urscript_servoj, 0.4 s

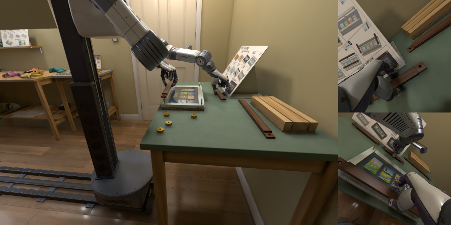R joints 40 25 -93 123 3 -106 103, 349 -38 881, 0 0 -100, 98 -22 0, 21, tips 15 28 124, 24 64 125, 7 65 125, -10 43 56, -22 42 51. L joints 43 -2 -56 53 9 -54 44, 647 -39 816, 0 0 -100, -99 16 0, 32, tips 15 -24 124, 24 -70 126, 6 -70 126, -10 -41 66, -21 -39 60. Torso joints 809. Base. Camera 299 -889 1078, 5 92 -40, 100 -6 -3
servoj([0.6958, 0.4290, -1.6255, 2.1463, 0.0452, -1.8482, 1.8059]) # right
rq_move(199) # right
set_thumb([0.015, 0.028, 0.124]) # right
set_index([0.024, 0.064, 0.125]) # right
set_middle([0.007, 0.065, 0.125]) # right
set_ring([-0.010, 0.043, 0.056]) # right
set_little([-0.022, 0.042, 0.051]) # right
servoj([0.7420, -0.0264, -0.9709, 0.9294, 0.1518, -0.9355, 0.7598]) # left
rq_move(171) # left
set_thumb([0.015, -0.024, 0.124]) # left
set_index([0.024, -0.070, 0.126]) # left
set_middle([0.006, -0.070, 0.126]) # left
set_ring([-0.010, -0.041, 0.066]) # left
set_little([-0.021, -0.039, 0.060]) # left
set_torso([0.809])
set_base([0.000, 0.000, 0.0000])

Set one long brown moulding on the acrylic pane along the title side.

servoj([0.6906, 0.4325, -1.6265, 2.1342, 0.0395, -1.8346, 1.8082]) # right
rq_move(239) # right
set_thumb([0.017, 0.044, 0.119]) # right
set_index([0.023, 0.055, 0.123]) # right
set_middle([0.006, 0.058, 0.123]) # right
set_ring([-0.011, 0.043, 0.056]) # right
set_little([-0.022, 0.041, 0.051]) # right
set_thumb([0.015, -0.023, 0.125]) # left
